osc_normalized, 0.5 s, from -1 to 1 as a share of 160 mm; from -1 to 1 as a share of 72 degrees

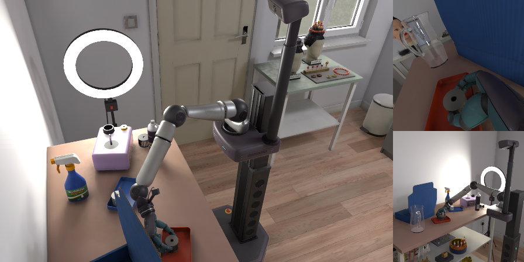R 542 431 1038, -65 50 -57, 61 79 0, 45, tips 14 16 125, 24 76 125, 6 76 125, -10 43 56, -22 42 51. Base. Camera 736 1144 2120, -30 -75 -59, -93 36 2

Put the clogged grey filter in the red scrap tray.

[0.002, 0.001, -0.010, 0.001, -0.002, 0.000, 0.38, 0.000, -0.019, 0.001, 0.002, 0.010, 0.003, 0.001, 0.011, 0.001, 0.000, 0.000, 0.000, 0.000, 0.000, 0.000, 0.000, 0.000, 0.000]
